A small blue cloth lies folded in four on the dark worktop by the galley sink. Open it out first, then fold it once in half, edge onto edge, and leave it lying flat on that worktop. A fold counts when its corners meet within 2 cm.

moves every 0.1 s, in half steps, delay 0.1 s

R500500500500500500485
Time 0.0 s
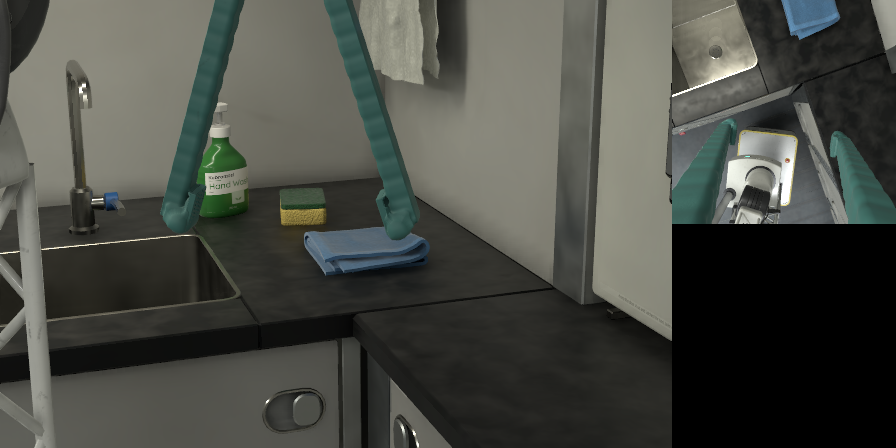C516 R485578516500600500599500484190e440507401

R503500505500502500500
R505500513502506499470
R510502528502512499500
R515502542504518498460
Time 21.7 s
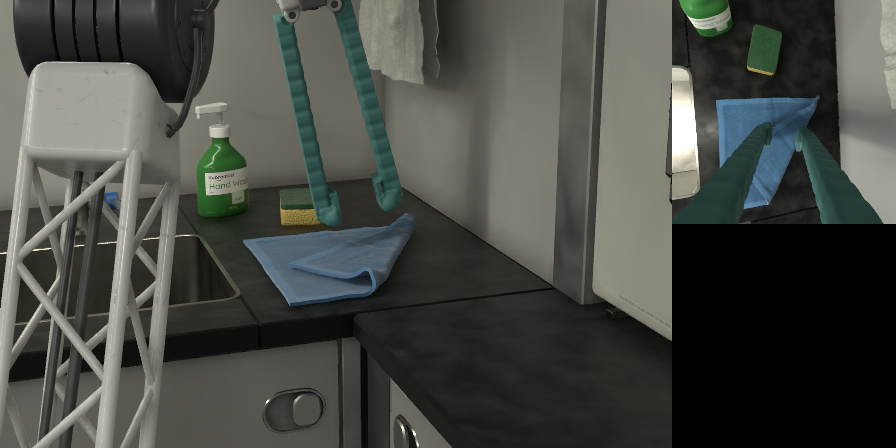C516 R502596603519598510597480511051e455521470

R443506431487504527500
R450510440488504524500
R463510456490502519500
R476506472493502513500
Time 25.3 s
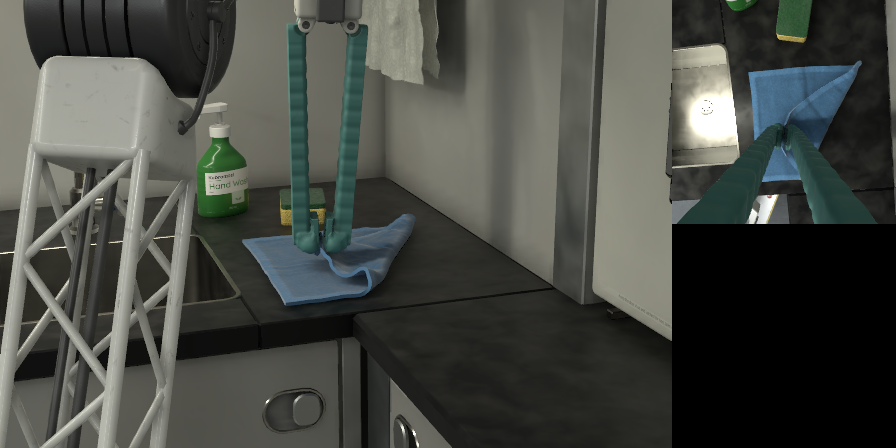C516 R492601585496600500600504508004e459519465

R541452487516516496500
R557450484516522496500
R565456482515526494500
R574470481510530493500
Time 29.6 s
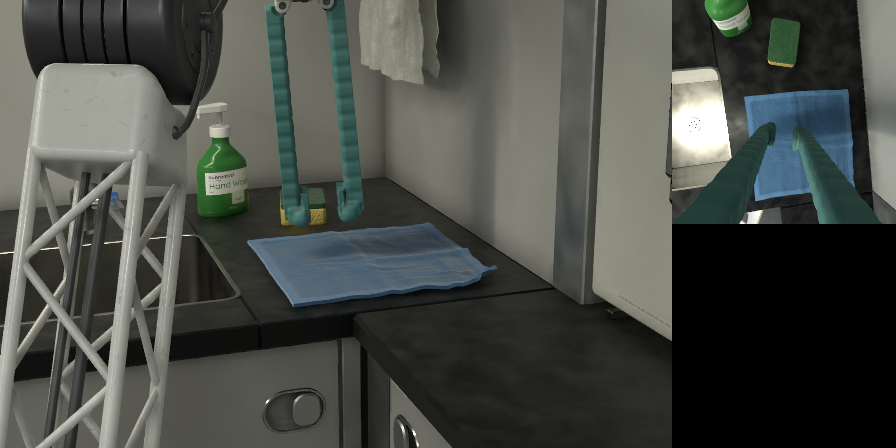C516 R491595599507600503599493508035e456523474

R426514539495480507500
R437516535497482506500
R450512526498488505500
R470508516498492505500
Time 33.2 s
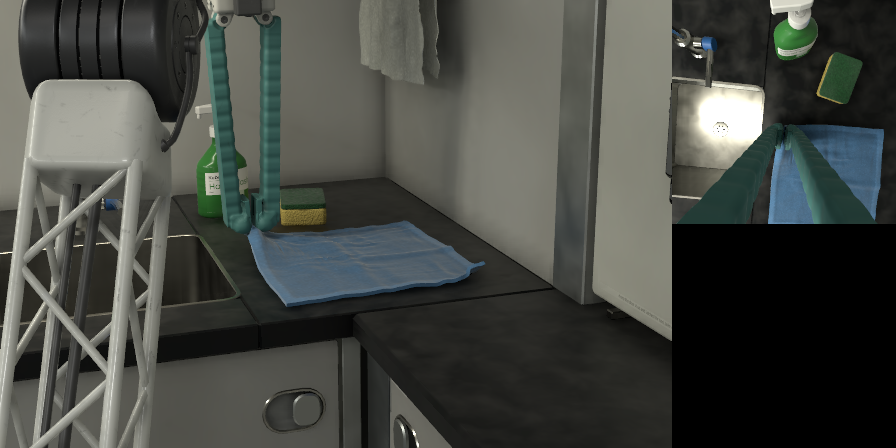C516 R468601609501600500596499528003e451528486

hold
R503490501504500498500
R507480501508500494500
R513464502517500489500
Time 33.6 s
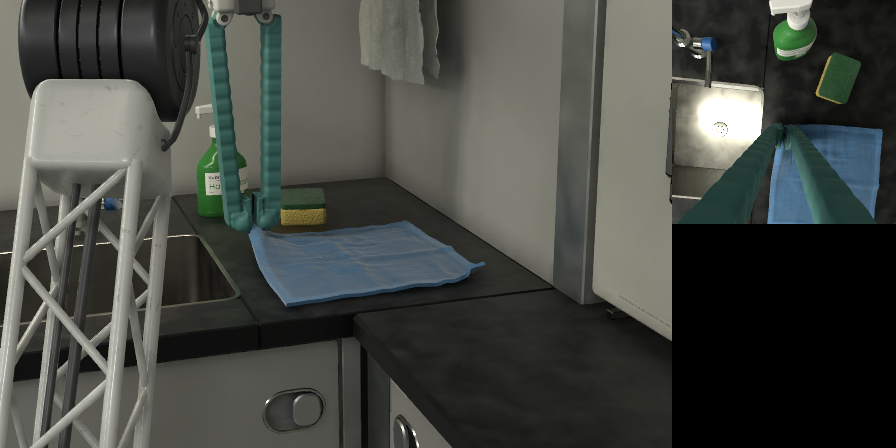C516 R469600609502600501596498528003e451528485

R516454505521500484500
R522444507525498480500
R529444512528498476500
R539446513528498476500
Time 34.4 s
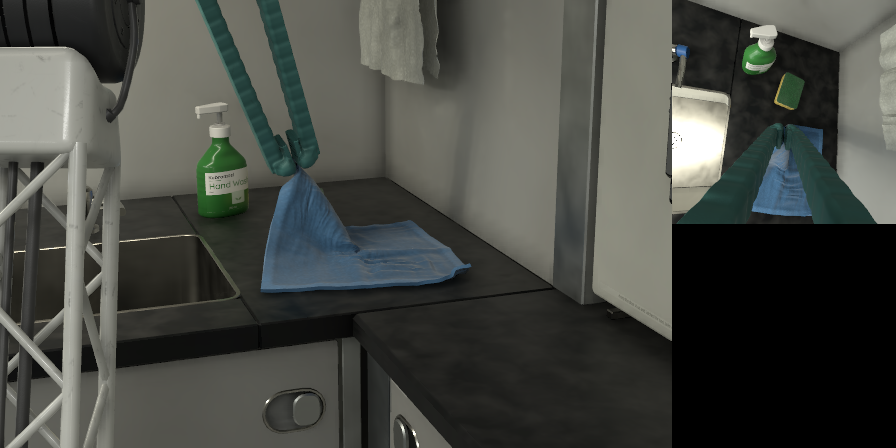C516 R485581615527591532591465524002e445515457

R581500534503498496500
R580520535496498500500
R573532531492496502500
R564544527491498505500
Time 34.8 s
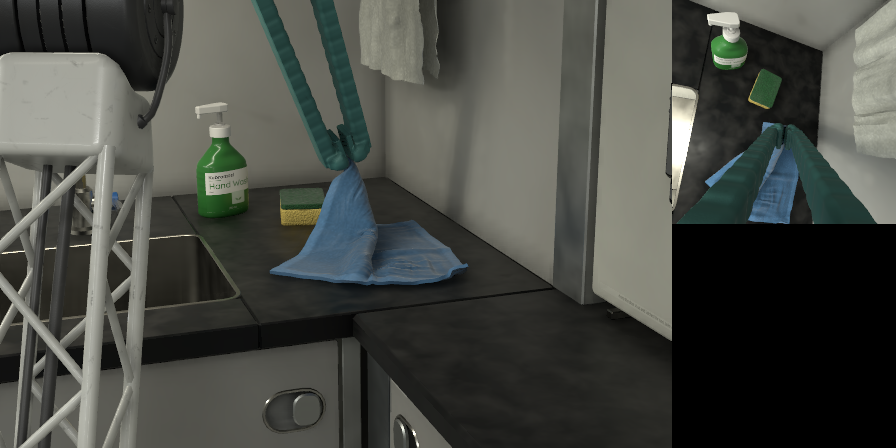C516 R502582622526591532590465526002e451518463

R552546522493498504500
R535540515494498501500
R520526508
R508512503
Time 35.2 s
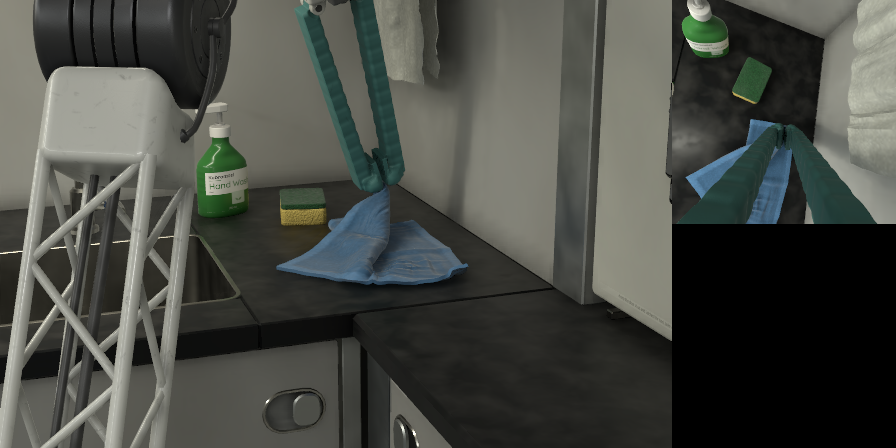C516 R512591626523593528590469530001e458523475

hold
hold
R500500500
R501502502
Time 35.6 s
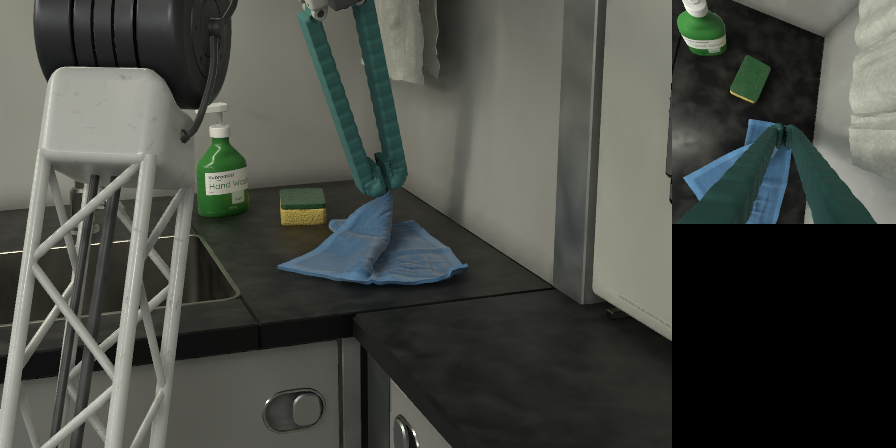C516 R512592626524593528590468530001e458523475

R506508503499504498500
R510518506496508497500
R514530509494510497500
R515536510489512497500
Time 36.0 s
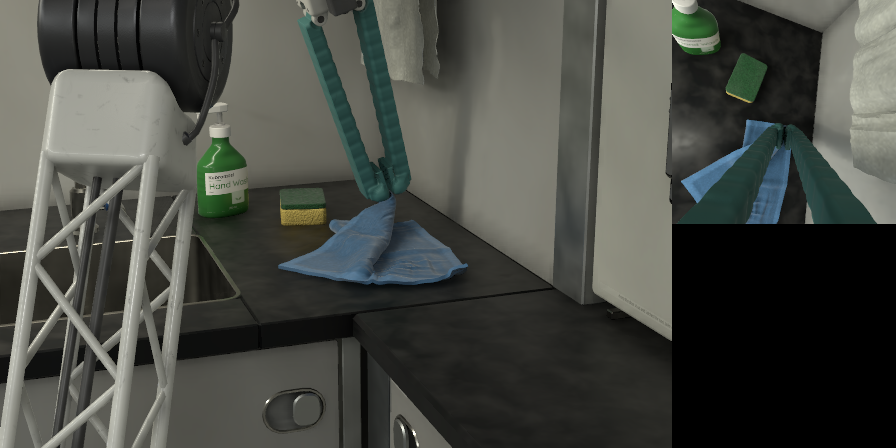C516 R514595627526593525591468527001e458524477

R514536509487510500500
R508534507484506504500
R506524503484502504500
R505518504488500504513
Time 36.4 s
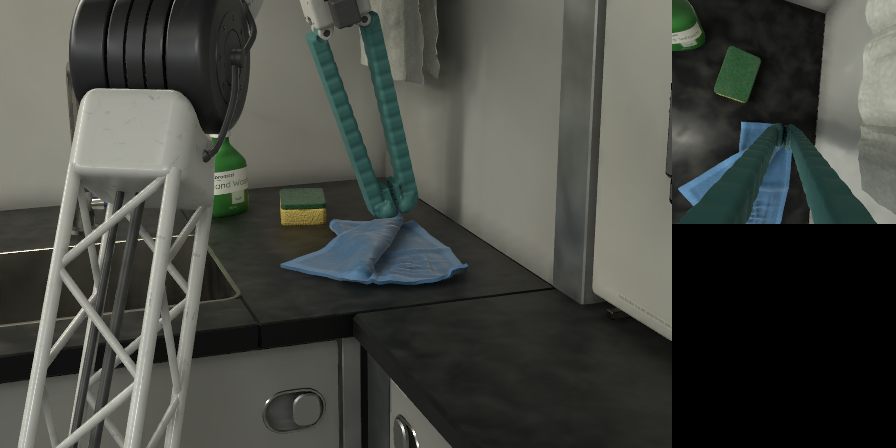C516 R517602629526596515593471525001e461531490

hold
R504498500498500501500
hold
hold
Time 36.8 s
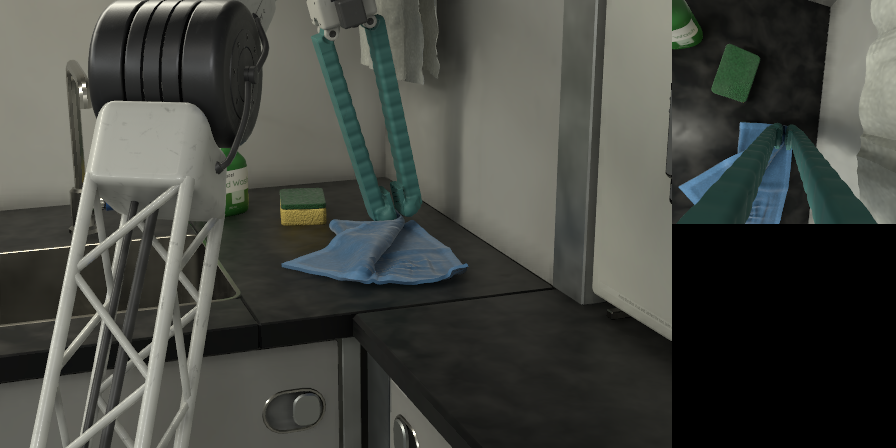C516 R517603629524596511593474526009e463536497

hold
hold
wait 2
R503500501502500495513
R506498503503500489516
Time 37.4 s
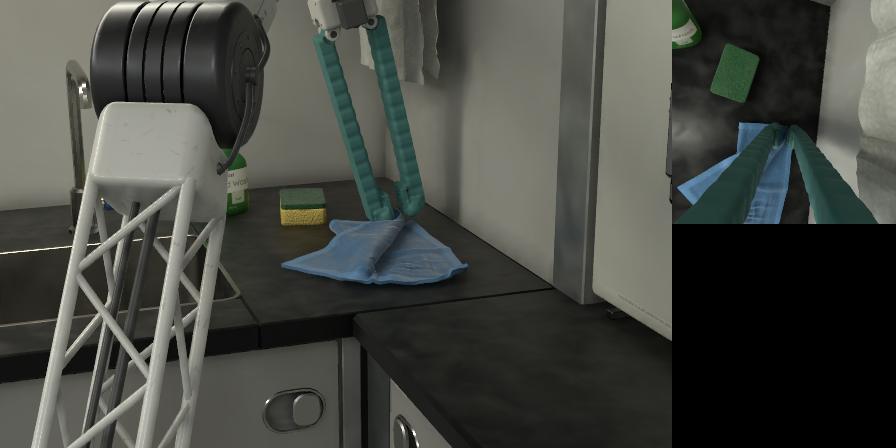C516 R518603629525596511593473526014e463536497

R511496503507502483500
R518492504508502477518
R514480501512506476500
R507476501514512479512
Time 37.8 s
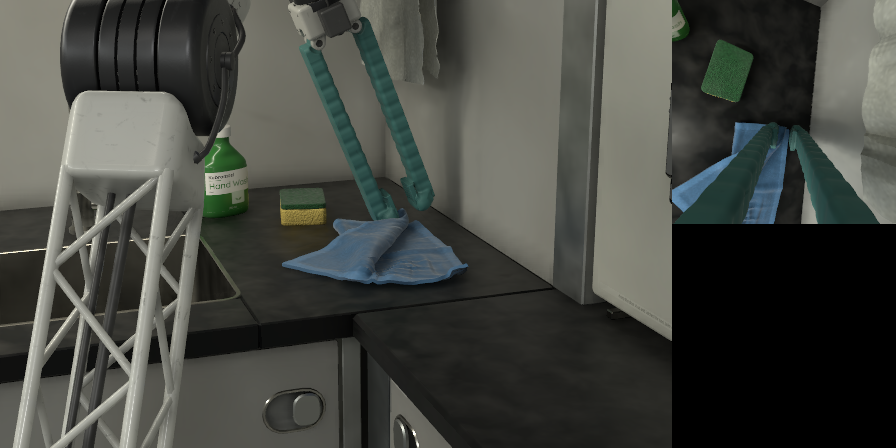C516 R520602630538592515589460523028e458532492

R493470488511514490500
R478472475505514502504
R461478457501510515500
R450486443497506524504
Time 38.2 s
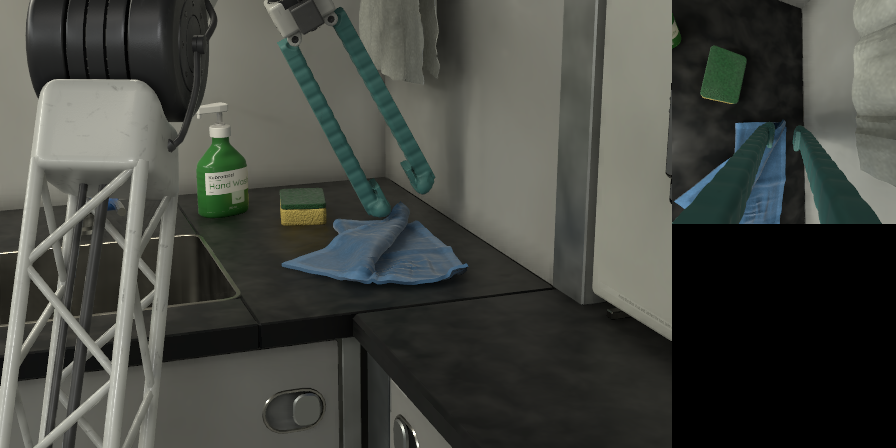C516 R517597626543589516588455511039e453528485

R446494431493502529500
R439498428489500531505
R436500425488500529500
R436500425489500526504
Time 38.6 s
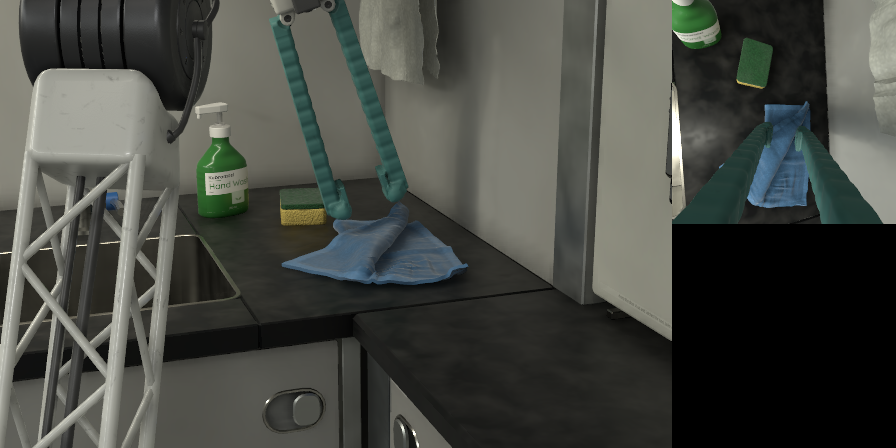C516 R505595612526596512596473511048e454524477

R435500424488500524500
R438506426488500524500
R443510435487498523500
R451510442490498519500
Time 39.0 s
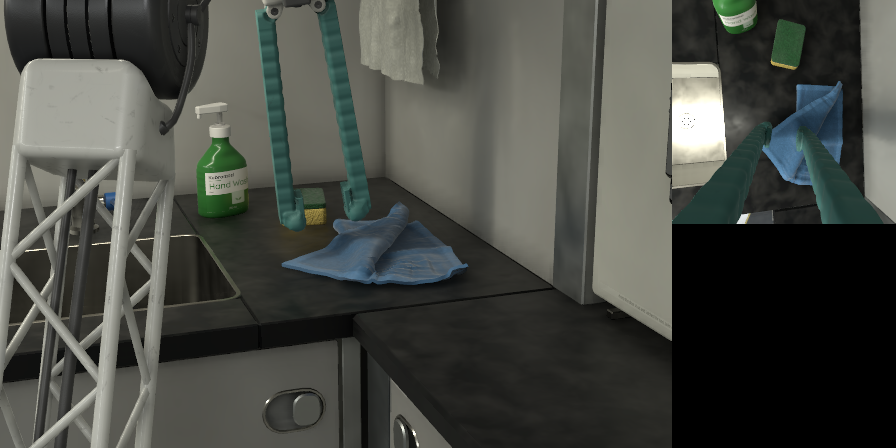C516 R492596596510599506599489513051e454520469

R465512460490500515500
R479506473492500511500
R490508489
hold
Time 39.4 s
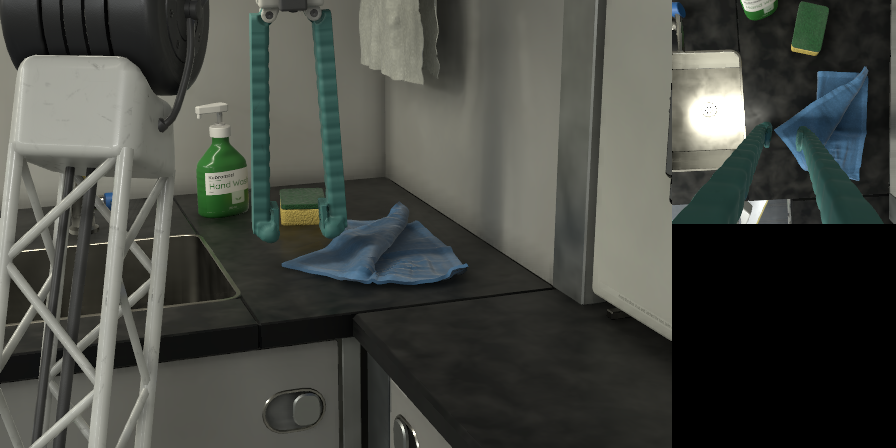C516 R485598589501600501599499513051e455519465

hold
hold
R498512501500502500500
R496526502500504500500
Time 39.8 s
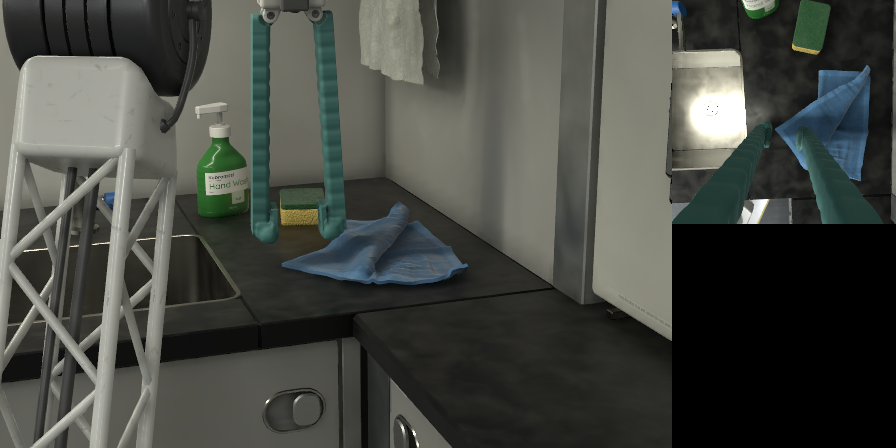C516 R485599589501600500599499513051e455519466

R496536502500506500500
R496540500500506500500
R496532502
R498518501
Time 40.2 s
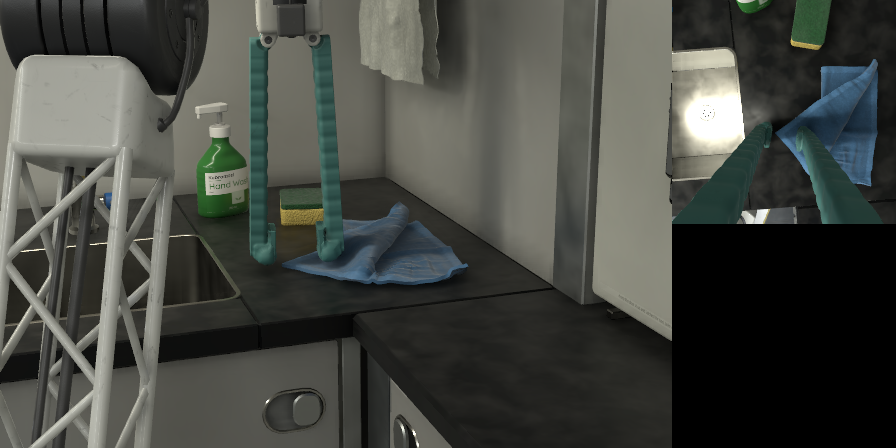C516 R484606589501600500600499509051e455519465

R500508500
hold
R500506500499500503460
R502506499499500503460
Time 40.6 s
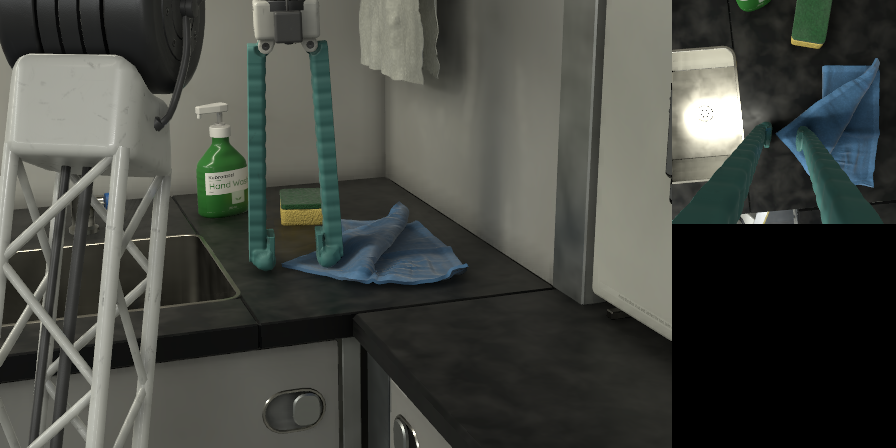C516 R484607589502600500600498509052e454518464

R502506499499500503460
hold
R500506500
R498506501499500503460
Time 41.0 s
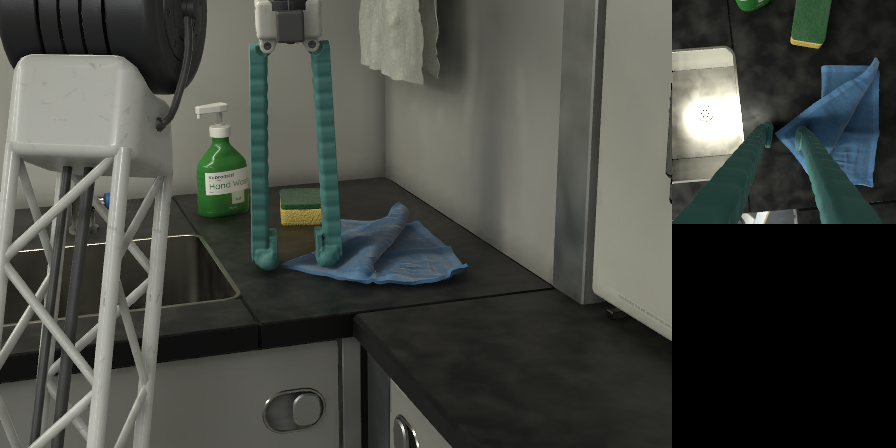C516 R484607589501600500600499509043e454519465

R500506500499500503490
R500508500498500501490
R498508501500500500490
R498506501501500502494
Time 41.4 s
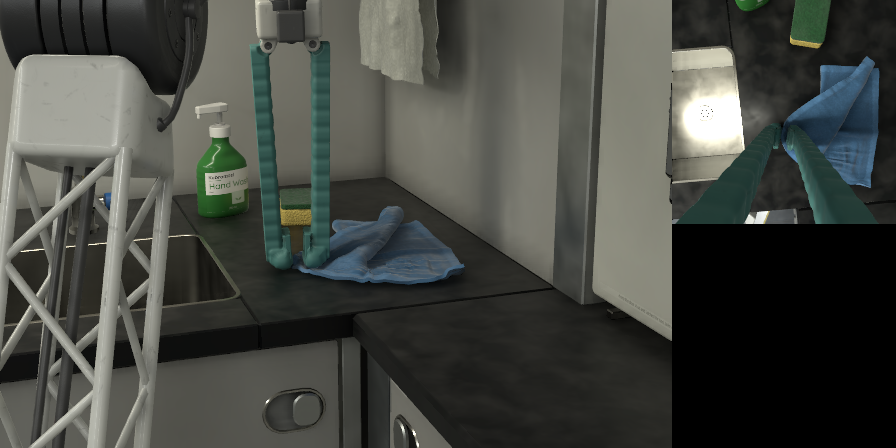C516 R484607589501600500600499509008e455519465

hold
hold
R500508500498500501495
hold
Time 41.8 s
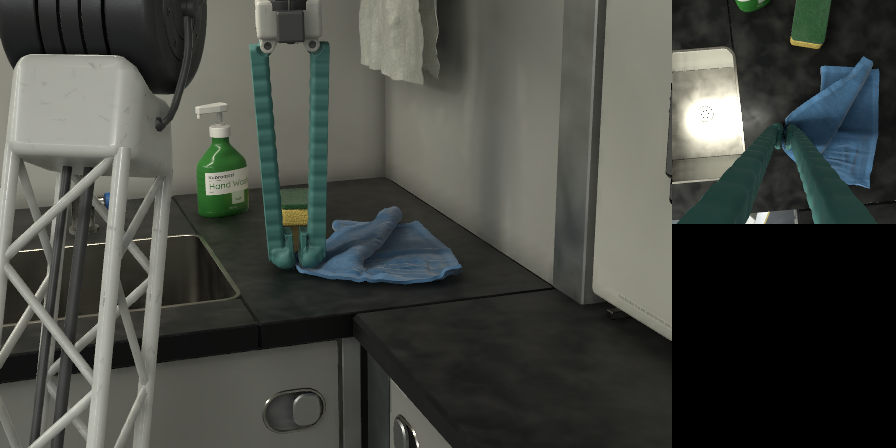C516 R484607589501600500600499509003e455519464

hold
hold
R497506499
R499500498
R500492500
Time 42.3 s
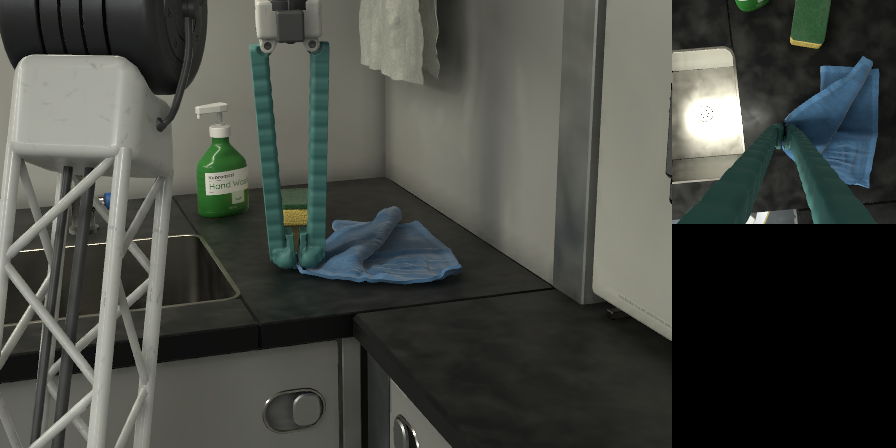C516 R484607589501600500600499509002e455519465

R501482502
R500474500
R502476499
R502482499
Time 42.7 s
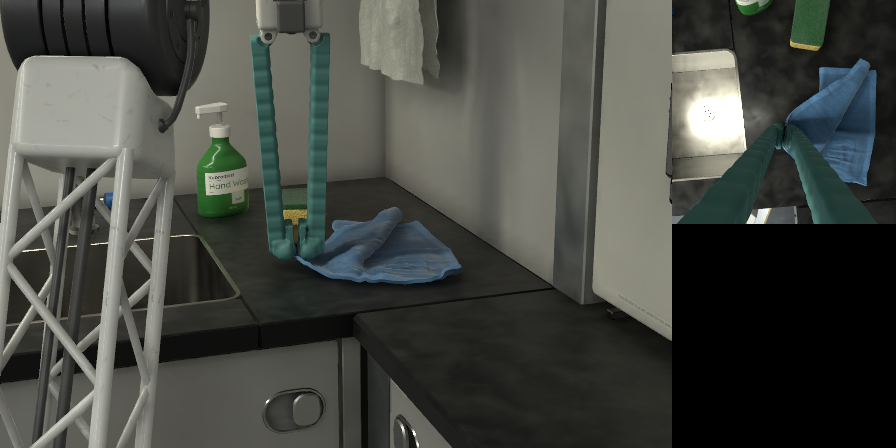C516 R484604589501600500600499509002e455519466

R500490500
hold
hold
hold
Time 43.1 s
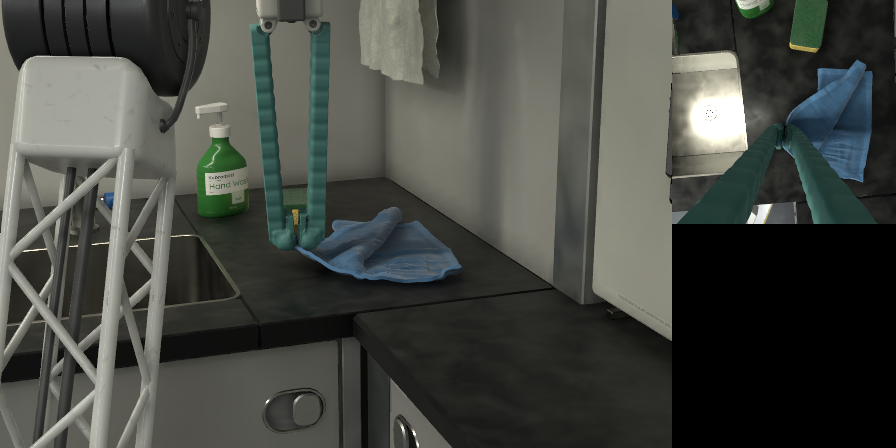C516 R484601589501600500600499509002e455519466

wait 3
R504490498504502500500
R510478497511504499500
R519464492517506498500
R528456490523512497500
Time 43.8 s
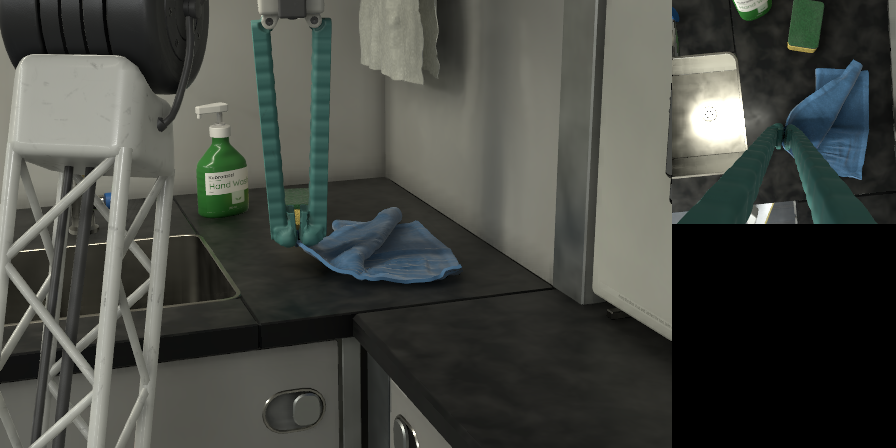C516 R485599589501600503600499508002e455518463

R540450486528518497500
R551450485527520499500
R560458482522524502500
R568470480514530504500
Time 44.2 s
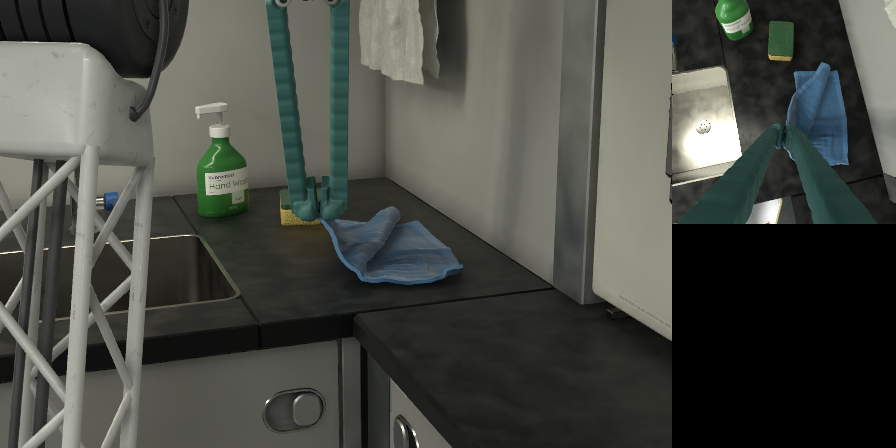C516 R493589586503598520600498496002e453512444

R575484479506532503500
R577498479499534503500
R578512481493534504500
R576526480491534505500
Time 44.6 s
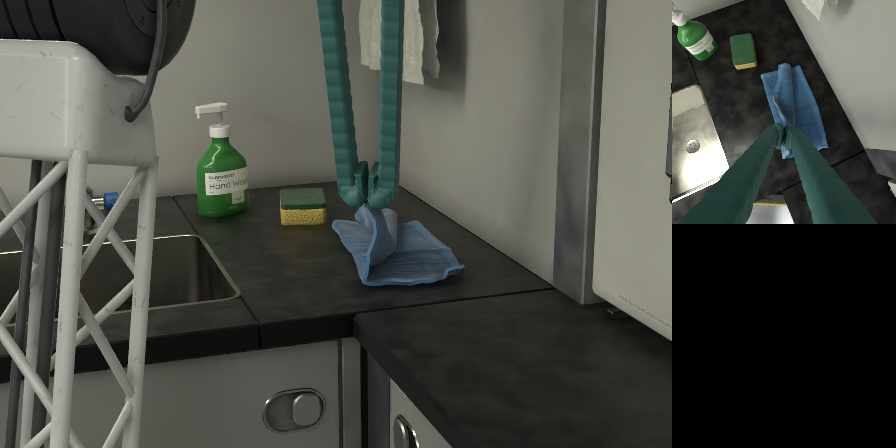C516 R509585581504596526596503473001e456511438

R568536482493532504500
R556536486496528502500
R538530491498520501500
R521520493498514501500
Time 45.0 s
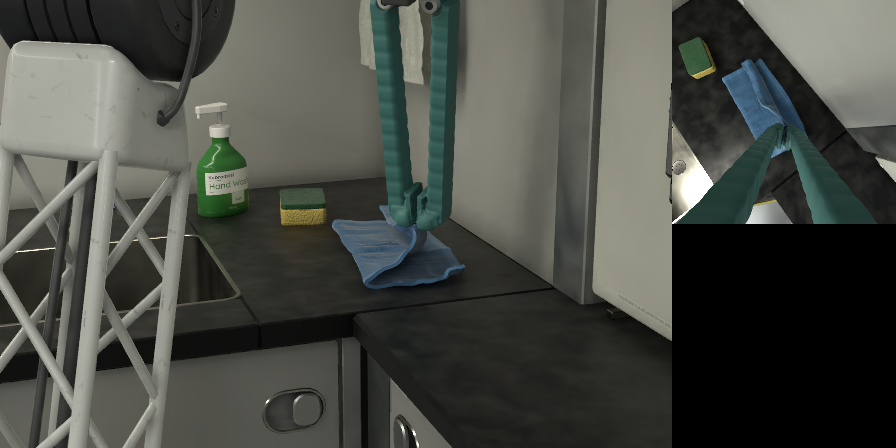C516 R523592577505598521587506452001e461513443

R507512496
R502504499499502498500
hold
hold
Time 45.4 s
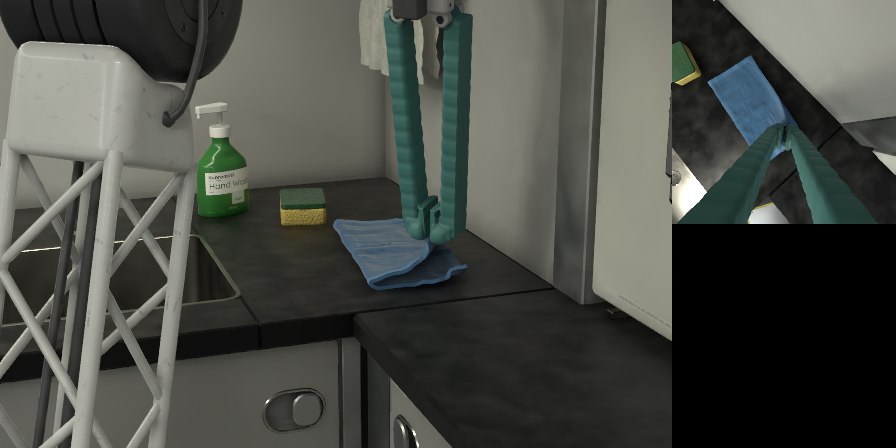C516 R526595576506598519584506446001e462513443

hold
R502512499496502500500
R504524500487506498500
R505534502479506495500
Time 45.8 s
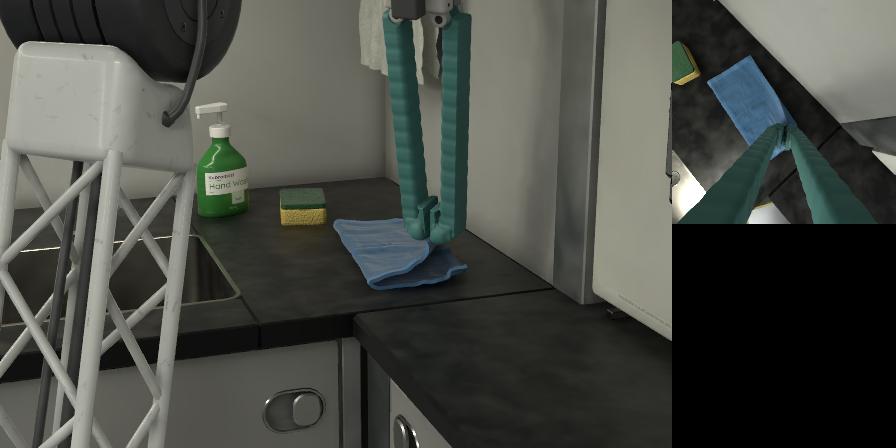C516 R526595576506598519584505446001e462513444

R504538503476506492500
R502532504478504493500
R503522501484502495512
R504508498490500498500
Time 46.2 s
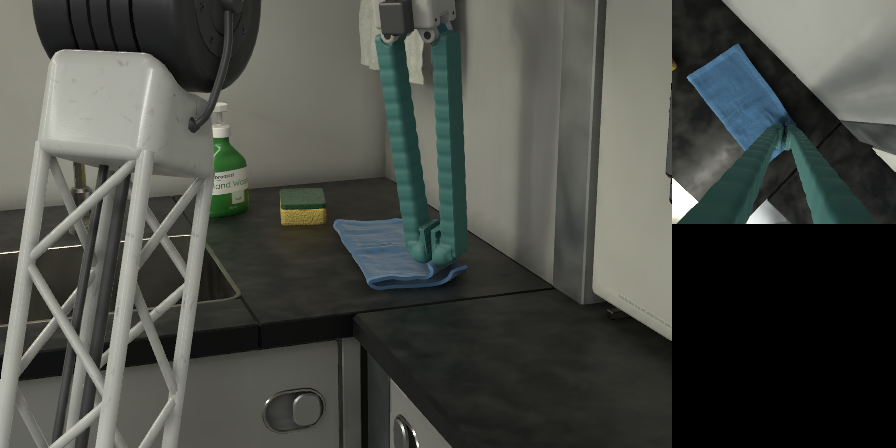C516 R527603577511599503582493443001e464517457

hold
R504500498
hold
hold
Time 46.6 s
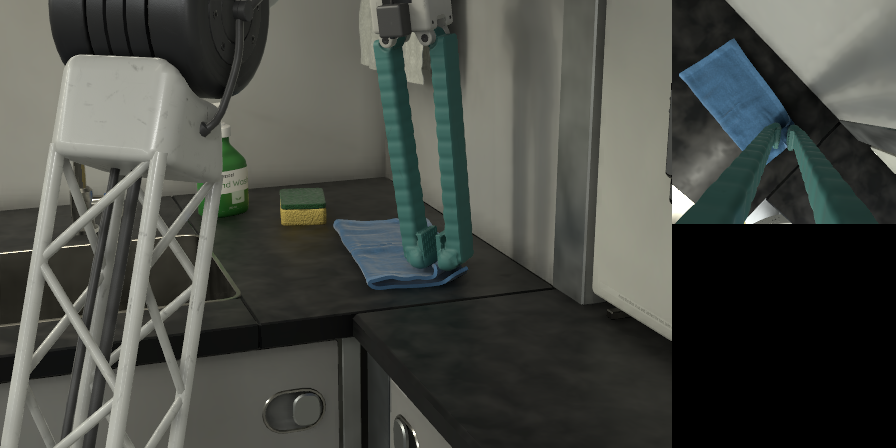C516 R528604576512599499582490443014e465519461

hold
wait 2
R504498495502500499507
R513498491502500499508
R523496483503500501500
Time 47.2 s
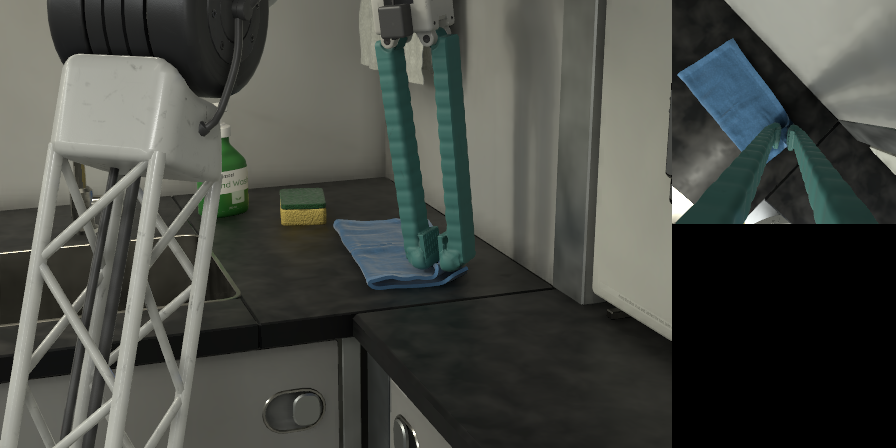C516 R528604576512599499582490443014e465518460

R531500481503500501505
R535498477504500503500
R535502477503500505496
R528508481
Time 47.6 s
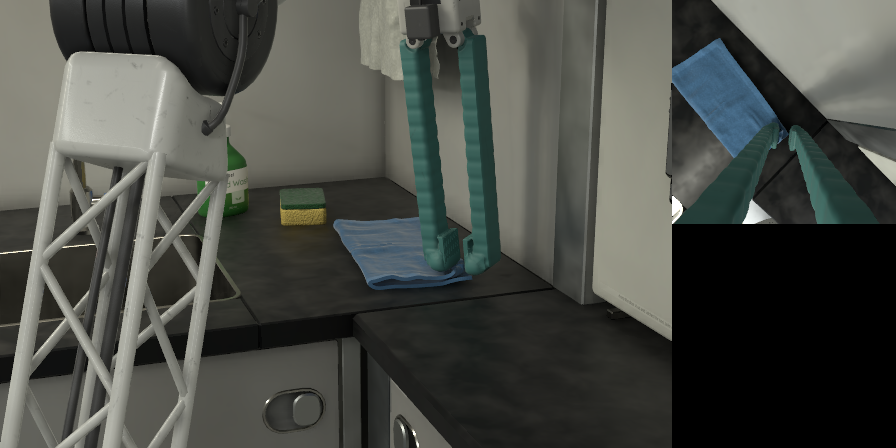C516 R535604571510600502582493443022e467517456

R518516486501500502500
R510514493
R505508497502500499510
R500500500502496499507
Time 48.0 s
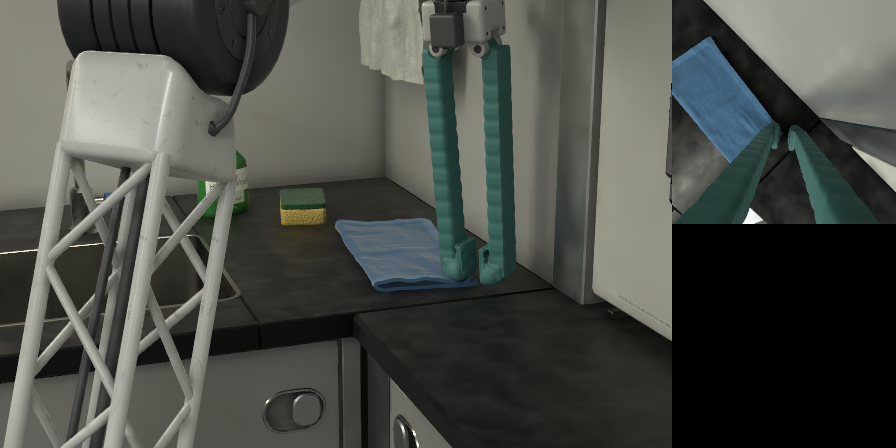C516 R539606569508600503582495443018e469517454

R497486499503494496514
R493468499504490495500
R484452499508484494518
R469456496511476490500
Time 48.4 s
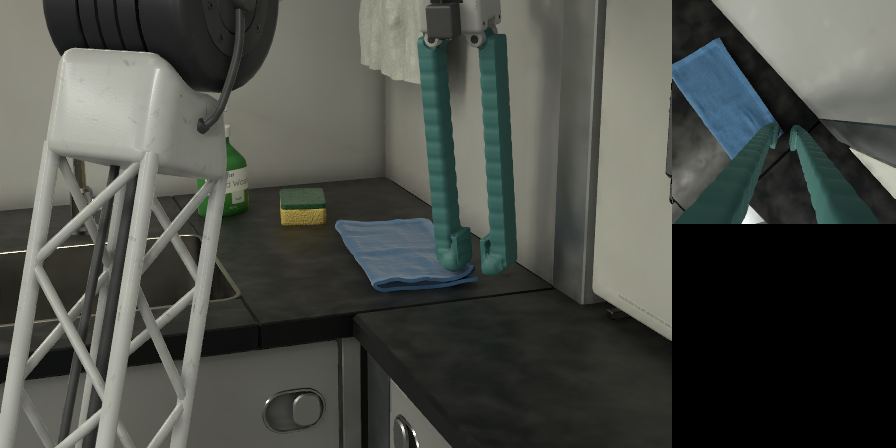C516 R538601569510599506585495448027e467516451

R450466490510472488516
R434474487510468488500
R429480485508466489509
R424480481506466490500
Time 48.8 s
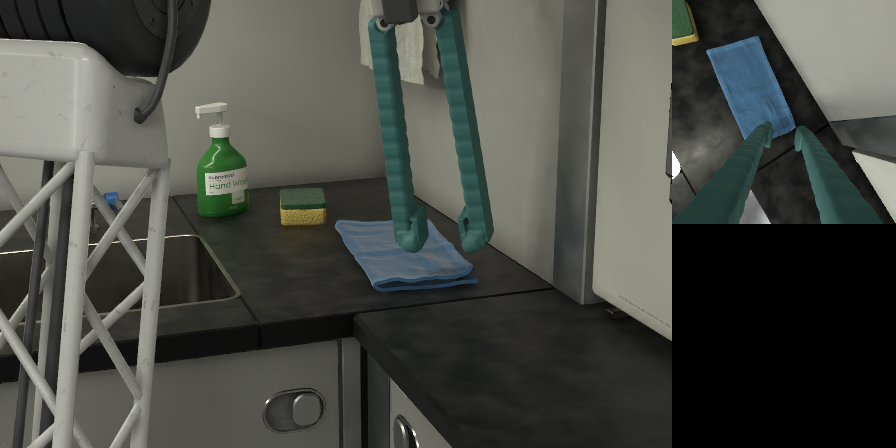C516 R526595567516597516594490467048e457511437

R424484484503466492510
R421482483501464493500
R422482485499464494511
R421482483496464493500
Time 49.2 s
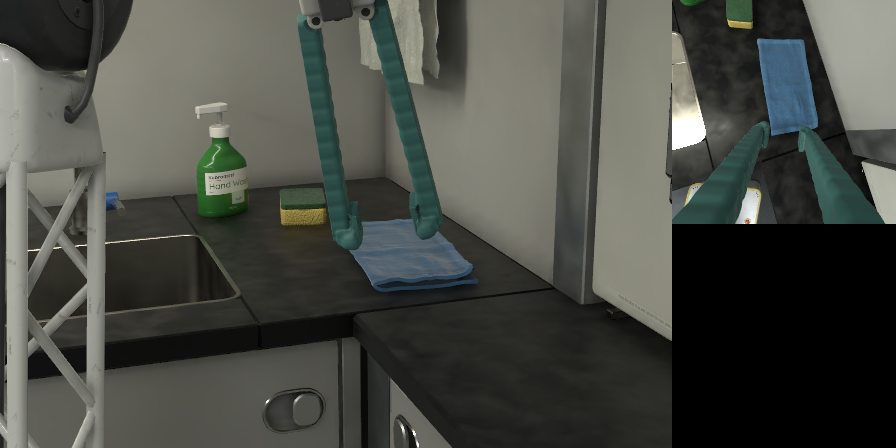C516 R509591564519596522598482492063e448508422

R422484485494464494509
R424482484494466494500
R429484485494468494500
R443488490495474498500
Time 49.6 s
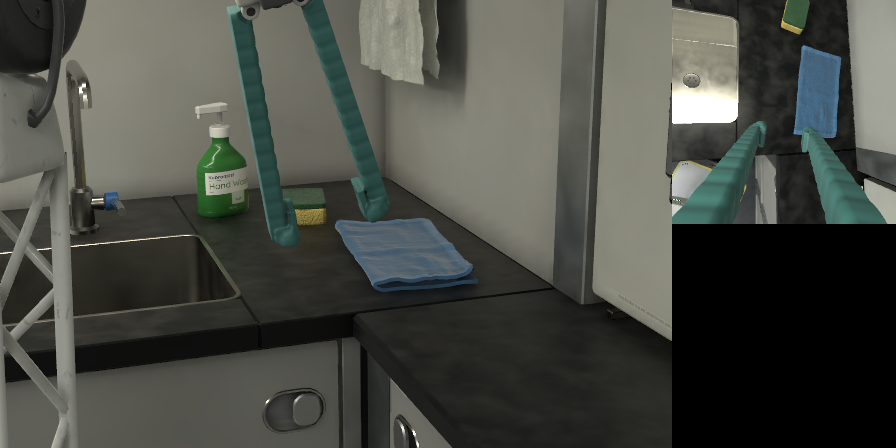C516 R493587560521595523595475518075e443507413

R460492494496482500500
R483496498498490501500
R495498498
hold
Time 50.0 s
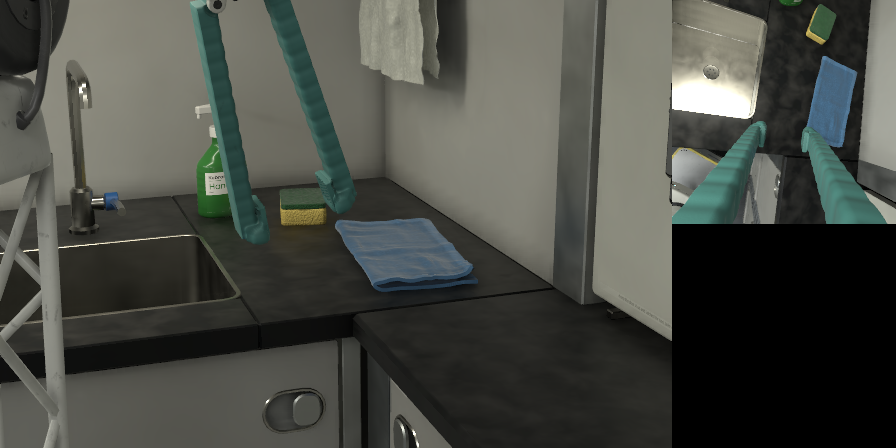C516 R485585559520595524592473529075e442507410

hold
R489498497498500501506
R476498492498500501510
R457498487
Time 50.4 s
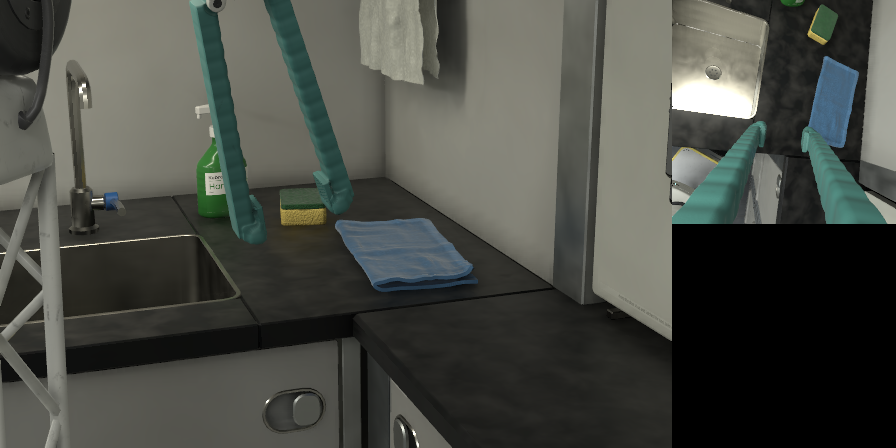C516 R484585559519595523592474530075e442507410

R446496483
R452496487
R467498493501500502500
R483500498
